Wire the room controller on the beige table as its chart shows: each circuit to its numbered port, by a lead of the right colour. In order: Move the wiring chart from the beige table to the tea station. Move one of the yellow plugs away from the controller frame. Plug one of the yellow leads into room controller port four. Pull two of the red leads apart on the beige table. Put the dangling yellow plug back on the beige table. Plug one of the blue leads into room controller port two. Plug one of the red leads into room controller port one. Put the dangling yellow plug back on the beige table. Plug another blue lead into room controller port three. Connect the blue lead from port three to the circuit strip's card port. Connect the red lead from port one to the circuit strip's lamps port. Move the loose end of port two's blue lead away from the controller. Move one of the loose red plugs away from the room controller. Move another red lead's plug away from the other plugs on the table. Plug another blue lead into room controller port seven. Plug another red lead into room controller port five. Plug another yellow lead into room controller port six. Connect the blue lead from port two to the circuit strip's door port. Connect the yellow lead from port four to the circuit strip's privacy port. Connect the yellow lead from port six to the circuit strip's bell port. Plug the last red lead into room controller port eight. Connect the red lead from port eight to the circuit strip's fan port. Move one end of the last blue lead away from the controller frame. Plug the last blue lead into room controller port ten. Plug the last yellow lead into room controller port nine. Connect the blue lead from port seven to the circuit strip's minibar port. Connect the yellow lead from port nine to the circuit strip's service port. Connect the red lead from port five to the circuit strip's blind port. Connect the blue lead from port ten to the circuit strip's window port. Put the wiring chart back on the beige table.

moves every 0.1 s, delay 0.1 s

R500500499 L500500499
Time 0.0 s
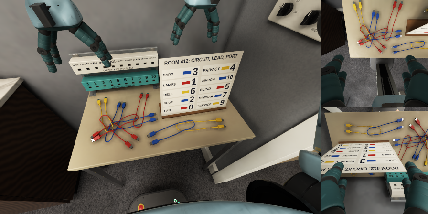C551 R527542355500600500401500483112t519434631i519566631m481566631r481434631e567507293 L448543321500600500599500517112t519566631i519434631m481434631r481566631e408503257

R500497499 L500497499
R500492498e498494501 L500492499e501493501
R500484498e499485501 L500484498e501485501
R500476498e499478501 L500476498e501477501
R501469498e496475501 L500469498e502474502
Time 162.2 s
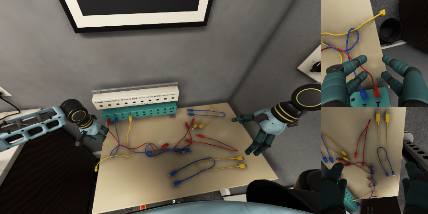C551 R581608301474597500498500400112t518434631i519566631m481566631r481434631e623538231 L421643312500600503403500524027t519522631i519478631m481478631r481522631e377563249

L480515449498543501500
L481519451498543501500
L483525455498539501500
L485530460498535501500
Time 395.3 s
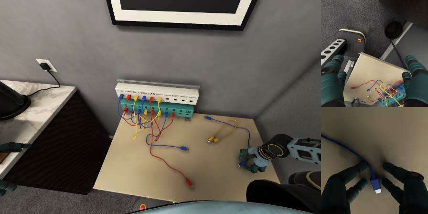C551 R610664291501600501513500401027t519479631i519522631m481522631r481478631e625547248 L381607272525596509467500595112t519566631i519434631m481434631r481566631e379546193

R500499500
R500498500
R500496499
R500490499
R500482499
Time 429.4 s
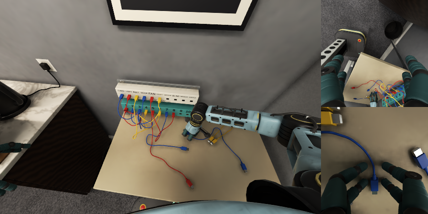C551 R544664328501600499425500434021t519482631i519519631m481519631r481481631e601580288 L381607272525596509467500595112t519566631i519434631m481434631r481566631e380546192

Rt500505500i500495500m500495500r500504500
Rt500505500i500495500r500504500
Rt500505500i500495500m500495500r500504500
Rt500505500i500495500m500495500r500504500
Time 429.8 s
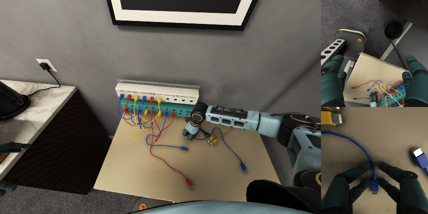C551 R544664329501600499425500434010t519488631i519513631m481515631r481485631e601580288 L381608272525596509467500595112t519566631i519434631m481434631r481566631e380546193

Rt500505500i500495500m500499500r500499500
Rt500505500i500495500m500501500r500499500
Rt500506500i500495500
Rt500506500i500495500
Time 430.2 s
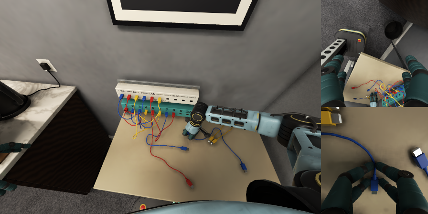C551 R544664329501600499425500434000t519493632i519509632m481516631r481484631e602580288 L381608272525596509467500595112t519566631i519434631m481434631r481566631e380546193

R501501499t500506500i500494500
Rt500506499i500493499m500499500
Ri500491498
R501501498t500514493i500481490m500484494r500516494
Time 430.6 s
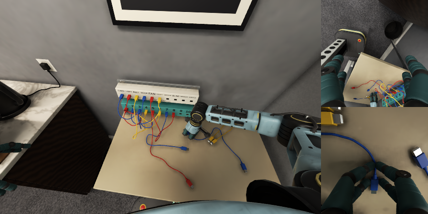C551 R544663329501600499425500434000t519494633i519509633m481516631r481484631e602580288 L381608272525596509467500595112t519566631i519434631m481434631r481566631e380546193

R501500498t500524485i500467478m500470483r500530484
R501495499t500532478i500458466m500461473r500539474
R501487499r500538474
R500470499t500530479
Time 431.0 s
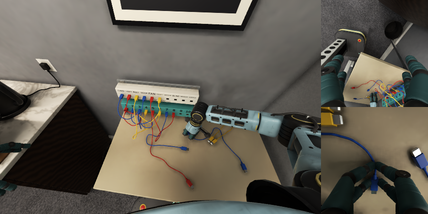C551 R544662328501600499425500434000t519495632i519507632m481513630r481487630e602579287 L381607272525596509467500595112t519566631i519434631m481434631r481566631e380546192

R500456497500504501500
R496451492501513501500
R493454486501524501500
R490466486501533501500
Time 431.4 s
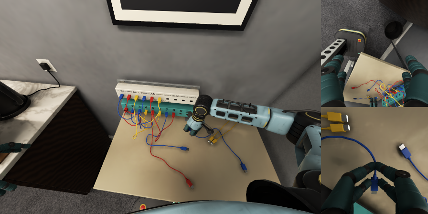C551 R543647326500600501417500444000t519497631i519506632m481513630r481487630e606574286 L381607272525596509467500595112t519566631i519434631m481434631r481566631e380546192

R488479490502539501500
R488494499502542501500
R489505507502542501500e489507508
R493513520501535501500
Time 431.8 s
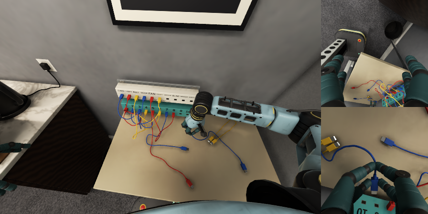C551 R538643325500600503401500489000t519497631i519506632m481513630r481487630e605575287 L381607272525596509467500595112t519566631i519434631m481434631r481566631e380546193

R497516530501526500500
R500514531501515500500
R502510526
R503505516
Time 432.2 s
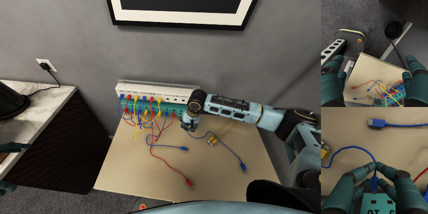C551 R538648335501600504401500513000t519497631i519506632m481513630r481487630e600578290 L381608272525596509467500595112t519566631i519434631m481434631r481566631e380546192

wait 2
R501500500
hold
R501500500501499500500
R502499504501497500500
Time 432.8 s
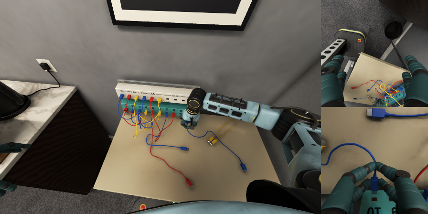C551 R538648337500600504401500513000t519497631i519506632m481513630r481487630e599578291 L381608272525596509467500595112t519566631i519434631m481434631r481566631e380546192

R504499508502495500500
R504499510
R503499509
R502499507
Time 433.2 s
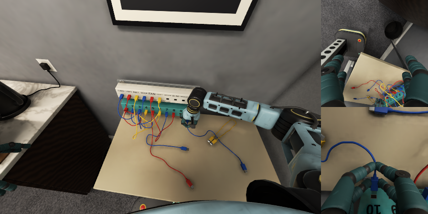C551 R539648340500600506400500508000t519497631i519506632m481513630r481487630e599578291 L381608272525596509467500595112t519566631i519434631m481434631r481566631e380546192

R501499506
R501499506
R501499505
hold
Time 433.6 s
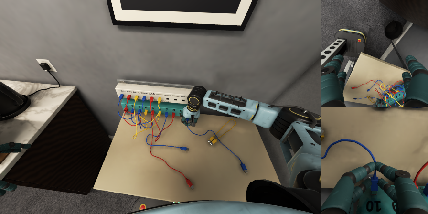C551 R539648342500600506400500508000t519497631i519506632m481513630r481487630e598578292 L381608272525596509467500595112t519566631i519434631m481434631r481566631e380546192

hold
hold
R501500505
R502500508
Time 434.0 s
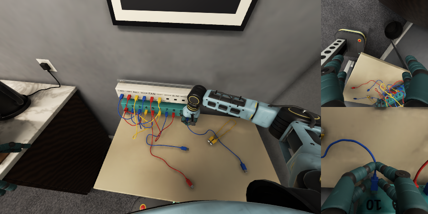C551 R539648343500600506400500508000t519497631i519506632m481513630r481487630e597578293 L381608272525596509467500595112t519566631i519434631m481434631r481566631e380546193

R502500511
R503499513
R503500513
hold
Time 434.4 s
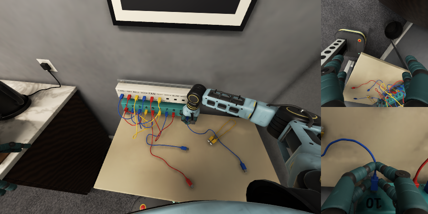C551 R540648346500600506400500508000t519497631i519506632m481513630r481487630e596578295 L381608273525596509467500595112t519566631i519434631m481434631r481566631e380546194

R501501504
R501501500
hold
R501501500
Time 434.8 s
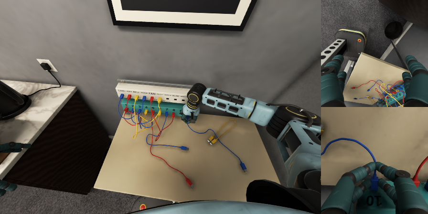C551 R540648346500600506400500508000t519497631i519506632m481513630r481487630e597578294 L381608273525596509467500595112t519566631i519434631m481434631r481566631e380546193

hold
hold
R501500500
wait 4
Rt500521486i500467476m500469481r500531481
Rt500502495i500489491m500487493r500513493
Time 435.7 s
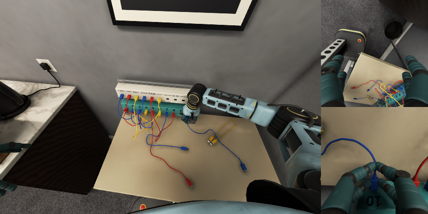C551 R540648345500600506400500508000t519497631i519506632m481513630r481487630e597578293 L381608272525596509467500595112t519566631i519434631m481434631r481566631e380546193

R501501501t500485499i500511498m500505500r500495500
Rt500482500i500516500m500509501r500491501
Rt500483501i500518501m500510501r500491501
R501500499t500493501i500510501m500507501
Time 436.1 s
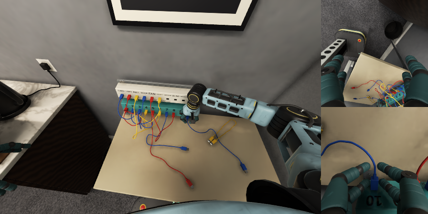C551 R540648345500600506400500508023t519479631i519519631m481520631r481480631e597578293 L381608272525596509467500595112t519566631i519434631m481434631r481566631e380546192

Ri500503500m500502500r500498500
Rt500501500
R501499499
R501498499
R500495495
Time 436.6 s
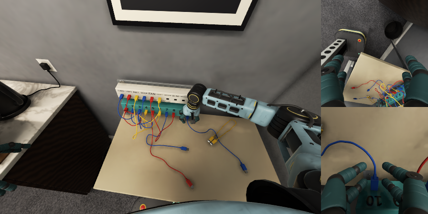C551 R540648345500600506400500508028t519478631i519522631m481522631r481478631e597578293 L381608272525596509467500595112t519566631i519434631m481434631r481566631e380546192

R499491490
R499485478500499500500
R498479467500498500500
R504481461499490500500
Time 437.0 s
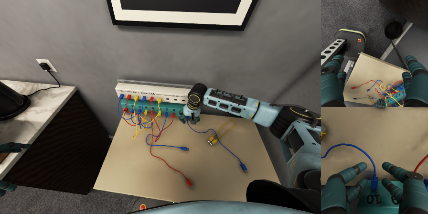C551 R539644341500600507400500507028t519478631i519522631m481522631r481478631e600576291 L381608272525596509467500595112t519566631i519434631m481434631r481566631e380546192

R512488462499480500500
R521496466498470500500
R527502471498464500500
R529505477498460500500
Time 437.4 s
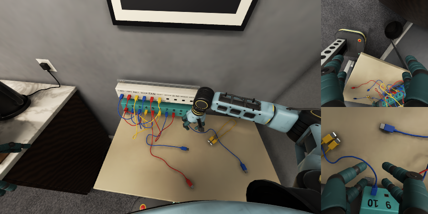C551 R543640329499600506401500483028t519478631i519522631m481522631r481478631e609572284 L381608272525596509467500595112t519566631i519434631m481434631r481566631e380546192

R531506484498459499500
R531505491498459499500
R531505497499459499500
R531505500499458499500
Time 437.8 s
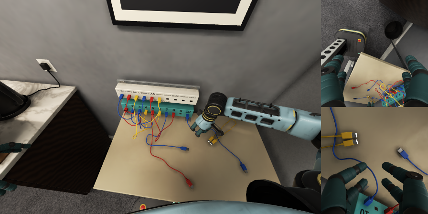C551 R553642323497600503421500439028t519478631i519522631m481522631r481478631e615568277 L381608272525596509467500595112t519566631i519434631m481434631r481566631e380546193

R531506501499458499500
R530506501499459498500
R529506502500459498500
R528505504500459499500
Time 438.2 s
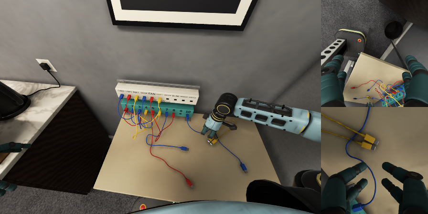C551 R564644324498600501460500408028t519478631i519522631m481522631r481478631e618565273 L381608272525596509467500595112t519566631i519434631m481434631r481566631e379546192

R528505506500458499500
R527505507500458498500
R526506506501459498500
R523509503501462499500
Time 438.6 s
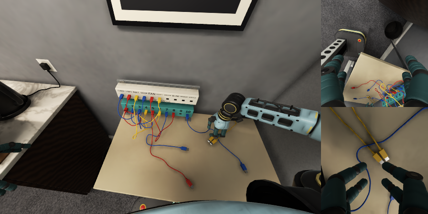C551 R573646326499600499509499400028t519478631i519522631m481522631r481478631e619564271 L381608272525596509467500595112t519566631i519434631m481434631r481566631e379546192

R520512500501466499500
R513516498500476499500
R508519498500487499500
R503515499
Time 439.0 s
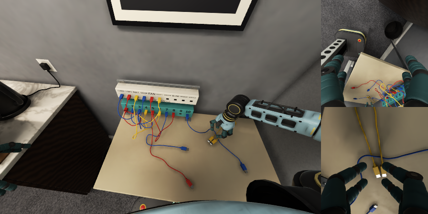C551 R579651326500600499544499410028t519478631i519522631m481522631r481478631e619564270 L381607272525596509467500595112t519566631i519434631m481434631r481566631e379546193

hold
R500503499
R500500499501500500500
R500500499
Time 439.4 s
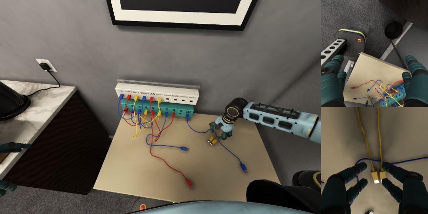C551 R580654326500600499546499411028t519478631i519522631m481522631r481478631e619565270 L381608272525596509467500595112t519566631i519434631m481434631r481566631e379546192

hold
hold
R501501501503499496500
R502503503507499491500
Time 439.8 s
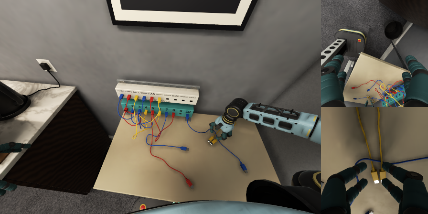C551 R580654327501600501546500411028t519478631i519522631m481522631r481478631e619565270 L381608272525596509467500595112t519566631i519434631m481434631r481566631e379546192

R502504504511498487500
R502505505514498485500e496504506
R502505506515498484500
R502506506515498483500
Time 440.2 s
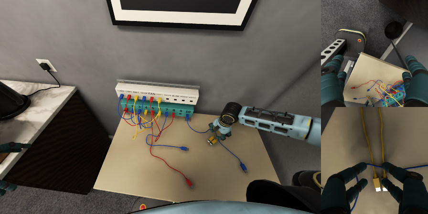C551 R581656329518597515549505413028t519478631i519522631m481522631r481478631e618567272 L381608272525596509467500595112t519566631i519434631m481434631r481566631e379546193

R502507505513498485500
R501508504510498489500
R501510502506499493500
R500512501
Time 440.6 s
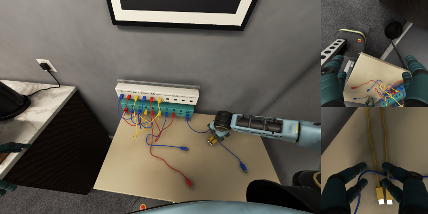C551 R582659331531591528552508415028t519478631i519522631m481522631r481478631e616570274 L381608272525596509467500595112t519566631i519434631m481434631r481566631e380546192

R503510501501500499500
R506506504
R510502506
R512500508
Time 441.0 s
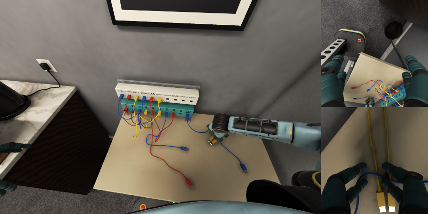C551 R583661332532590528552508415028t519478631i519522631m481522631r481478631e615571275 L381608272525596509467500595112t519566631i519434631m481434631r481566631e380546192

R511500507
R508500505
R503500500
R497500495
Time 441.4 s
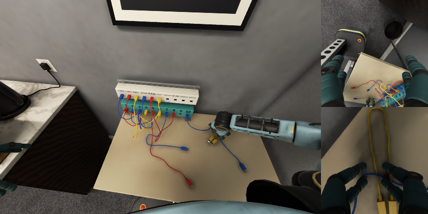C551 R586662334532590528552508415028t519478631i519522631m481522631r481478631e615571274 L381608272525596509467500595112t519566631i519434631m481434631r481566631e380546193

R492500491
R490500489
R492500488
R496500487
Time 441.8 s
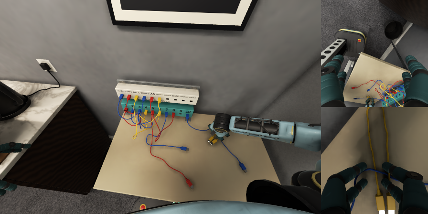C551 R583661331532590528552508415028t519478631i519522631m481522631r481478631e615571274 L381608272525596509467500595112t519566631i519434631m481434631r481566631e380546192

R501500487
R503500487
R499500490m500500501
R493500493
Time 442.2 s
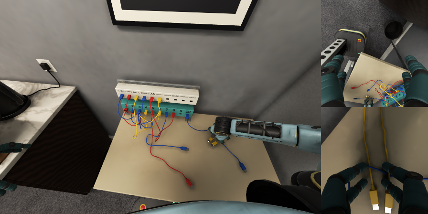C551 R583661327532590528552508415028t519478631i519522631m481521631r481478631e616570272 L381608272525596509467500595112t519566631i519434631m481434631r481566631e379546193

R489500495
R488500497
R491500498m500501500
hold
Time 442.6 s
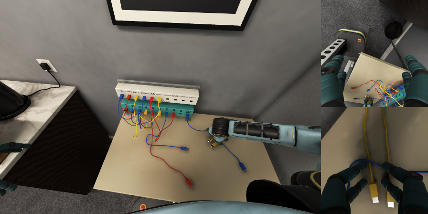C551 R579661326532590528552508415028t519478631i519522631m481521631r481478631e616572274 L381608272525596509467500595112t519566631i519434631m481434631r481566631e380546193

Rm500501500
Rm500501500
R500500499
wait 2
R500501499
R500501500
Rm500501500
hold
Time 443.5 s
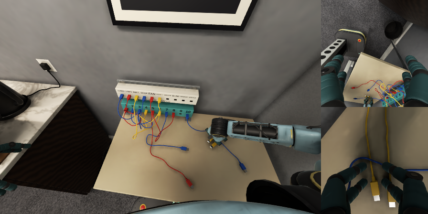C551 R579662326532590528552508415028t519478631i519522631m481522631r481478631e615572274 L381608272525596509467500595112t519566631i519434631m481434631r481566631e379546193

hold
R499502499497499503500
R499503499494499506500
R499504499491498509500
R500504499489498510500
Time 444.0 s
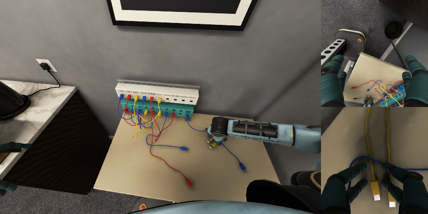C551 R578662326528593524552506415028t519478631i519522631m481521631r481478631e616571274 L381608272525596509467500595112t519566631i519434631m481434631r481566631e380546193

R499504500489498510500
R499504500490498509500
hold
R500502499497499503500
